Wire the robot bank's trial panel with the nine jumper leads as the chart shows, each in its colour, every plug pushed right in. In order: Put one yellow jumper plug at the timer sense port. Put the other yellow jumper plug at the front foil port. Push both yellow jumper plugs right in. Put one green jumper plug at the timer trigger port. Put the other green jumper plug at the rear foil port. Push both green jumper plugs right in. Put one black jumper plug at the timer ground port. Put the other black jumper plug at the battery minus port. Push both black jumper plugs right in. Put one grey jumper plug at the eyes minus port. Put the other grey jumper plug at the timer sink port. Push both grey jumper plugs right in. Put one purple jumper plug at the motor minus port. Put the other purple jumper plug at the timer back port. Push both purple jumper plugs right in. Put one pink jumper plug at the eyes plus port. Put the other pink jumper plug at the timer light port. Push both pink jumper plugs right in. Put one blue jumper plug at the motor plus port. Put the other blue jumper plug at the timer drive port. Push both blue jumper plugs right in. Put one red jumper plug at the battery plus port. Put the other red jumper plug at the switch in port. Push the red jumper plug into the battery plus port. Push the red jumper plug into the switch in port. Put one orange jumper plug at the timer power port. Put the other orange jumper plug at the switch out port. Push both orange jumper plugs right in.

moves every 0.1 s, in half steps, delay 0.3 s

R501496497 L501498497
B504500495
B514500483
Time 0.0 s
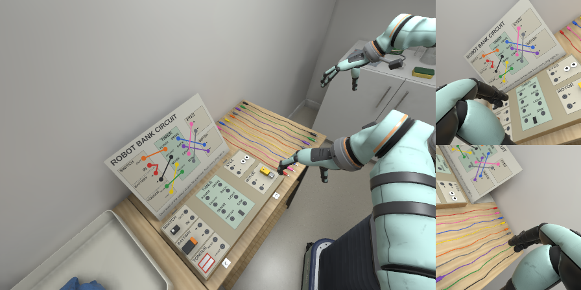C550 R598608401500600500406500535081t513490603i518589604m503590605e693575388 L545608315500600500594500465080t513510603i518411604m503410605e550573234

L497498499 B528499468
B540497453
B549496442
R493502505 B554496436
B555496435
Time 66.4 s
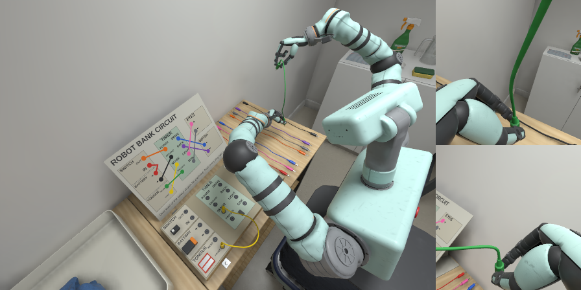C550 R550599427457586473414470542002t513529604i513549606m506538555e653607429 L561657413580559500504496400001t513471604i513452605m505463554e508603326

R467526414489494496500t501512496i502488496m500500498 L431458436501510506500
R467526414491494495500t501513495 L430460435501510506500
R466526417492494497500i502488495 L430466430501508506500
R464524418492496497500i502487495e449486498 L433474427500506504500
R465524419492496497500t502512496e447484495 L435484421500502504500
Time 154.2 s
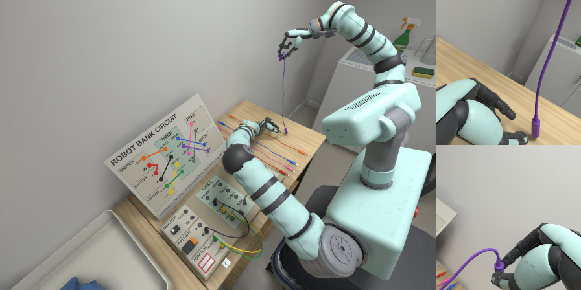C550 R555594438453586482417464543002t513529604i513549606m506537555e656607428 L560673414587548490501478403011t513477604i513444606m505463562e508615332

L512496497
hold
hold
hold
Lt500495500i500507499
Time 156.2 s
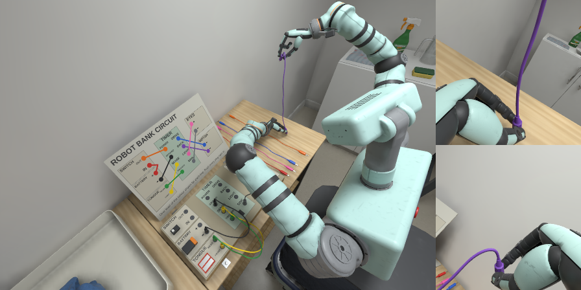C550 R555594438453586482417464542002t513528604i513549606m506537555e656607428 L566674414588546489500477403001t513472604i514452605m505463557e509615333

R480500469495496498500 L489450485502500504500
R472506462492494497500 L477438482504500505500
R466514456491494495500 L461434480505502507500
R461522451489494496500 L445436478506506508500
R459526452489492496500 L431440476506508508500
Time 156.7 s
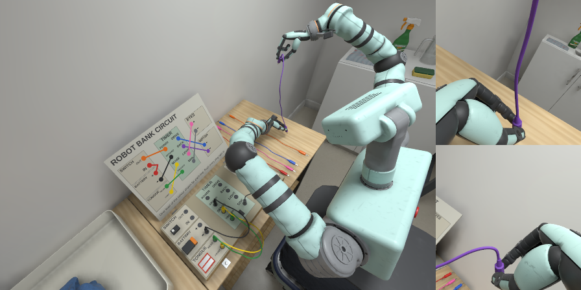C550 R553595435454586479416466542002t513528604i513549606m506537555e654605427 L565667413588547490501478403001t513471604i514452605m505463554e509610330

R458528453489492494500t500507499i501493498 L423442475504510509500
R457532451489492494500t500506499i501494498 L419444474504510509500
R458532449489492496500 L417450471506510508500
R463532444489492496500e464496503 L419458464506510508500
R466532436489494496500t501506498 L421468454506506508500
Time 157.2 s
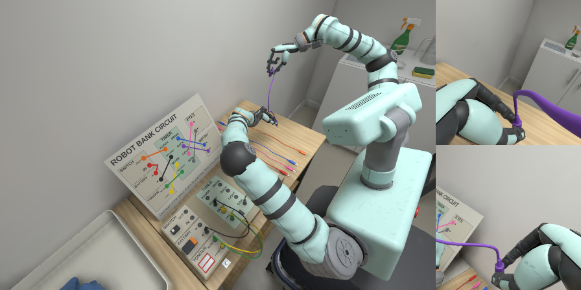C550 R542602422461586467412475540002t513528604i513548606m506537555e646604429 L548651407583554488498483402001t513471604i514452605m505463554e506599320

R471532428490494498500 L424478441505502507500
R475532422492494497500t501507498i501493498 L425484434503500507500
R477532418492494497500t501508498i501492498 L427492432503498507500
R478534416492494497500t501506499i501494499 L428496429504498505500t503488496m500499499
R478536416492496497500t501507498i501493498 L428496429504498505500
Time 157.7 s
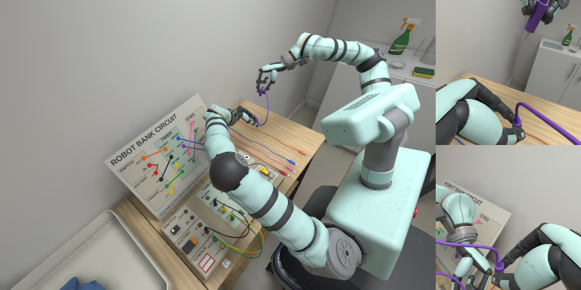C550 R531613404467583455408483535002t513528604i513548606m506537555e636603430 L524641395578561487494488401001t512471604i514452605m505463554e498595305

R477534416492496497500t501506498 L428496429502498505500
R477534418492494497500 L428496429502498505500
R482534418492494497500e447488488 L432498429503498507500e480520443
R486534417492494497500i501494498 L438498429503496507500e480522443
R494534417492494497500t501508498i501493498 L454498424504494505500e484522433
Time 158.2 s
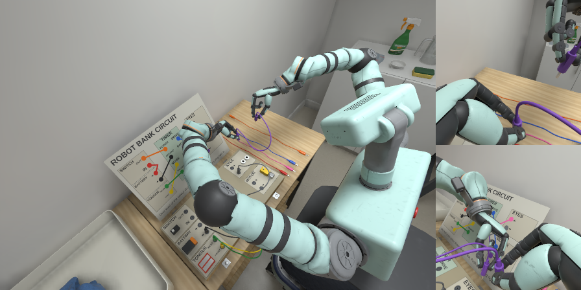C550 R525623381472581448406488532002t513528604i513548606m506537555e624601429 L503641376575566492497492400002t514471604i514452605m505462553e492595287

R506538419491494495500t501506498i501494498 L477500423505492507500e492520421
R519538420491494495500 L501504423503488507500e502516410
R532538423489494496500 L522506421503486507500e509522400
R535540430490494498500 L530510428503486507500
R527546442492494497500 L527520442502486505500
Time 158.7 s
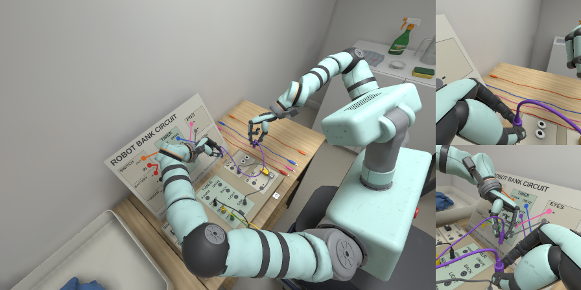C550 R522633361478578441404494528002t513529604i513548606m506537555e614599425 L491641358572570499503496400002t514471604i514452605m505462553e489599269

R517552460 L517534458502488504500e509534446
R507556475497498499500t500505499i501493498 L505544472501490502500e504532463
R500554485 L501546482500490500500
R500548489 L500542489500492500500
R500538491 L500534491498494501500
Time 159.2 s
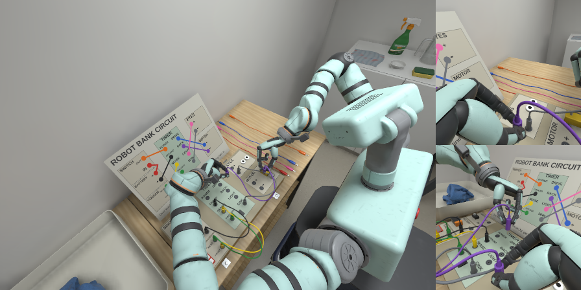C550 R529648342483574435403499523002t513528604i513548606m506537555e603604424 L496649340567574512518500402002t514471604i514452605m505462553e493609242

R500524496 L501522493498494501500
R502512499 L503510497t500488496
hold
hold
hold
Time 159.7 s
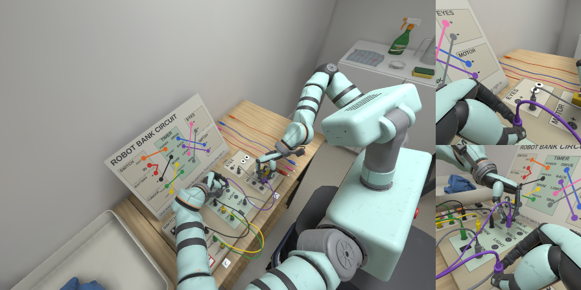C550 R528659340484573434403499523002t512527604i513547606m506537555e597612425 L495659338566573516525500403002t514471604i514452605m505462553e494612239

hold
hold
R503498503 L505496502
hold
R504498500
hold
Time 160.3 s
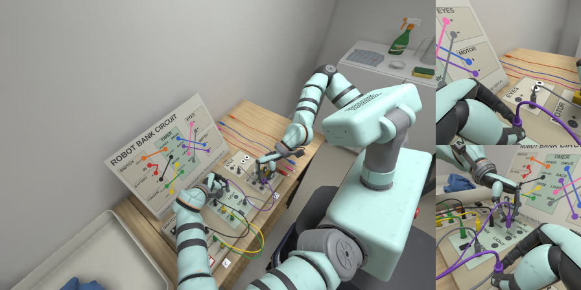C550 R528659340484573434403499523002t512527604i513547606m506537555e597613425 L495659338566574516525500403002t513471604i514452605m505462553e494612240

hold
R503502501497500499500 L504502500502500499500
R503510501496502500500 L504508498504500498500
R501514502496502500500 L502512499504500500500
R500516500495500498500 L502516499504498500500
R502514499 L504512498
